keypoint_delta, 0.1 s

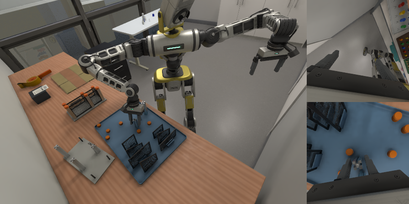R -201 684 529, -9 94 -32, -96 0 27, 40. L 501 482 634, 0 100 0, -100 0 -3, 110. Base. Camera 1551, -9 70 71, 99 13 0

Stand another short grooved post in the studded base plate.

R500500500462499511538500490 B500500500
